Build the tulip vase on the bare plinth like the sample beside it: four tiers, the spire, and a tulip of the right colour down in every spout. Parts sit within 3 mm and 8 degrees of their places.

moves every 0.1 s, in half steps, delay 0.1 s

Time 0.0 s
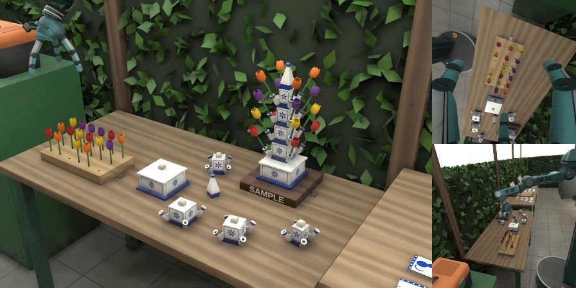C527 R369624630500600500574500568148t500416653i573542653m427542653e370546580

hold
B504500501
B513500505
B525500511
B537501516
B548501520
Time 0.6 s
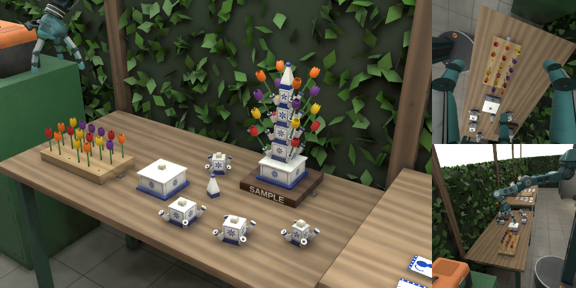C527 R370623635500600501572499569148t500416653i573542653m427542653e373546584

B557501522
B563501524
B565502526
R497500500 B565502527
B563501524
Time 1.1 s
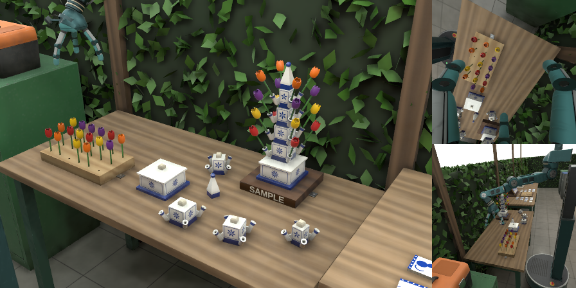C527 R380624660500600500566500575148t500416653i573542653m427542653e386546608

B558501521
B549501520
B539501517
R498496494 B528501511
R497496492 B515500505
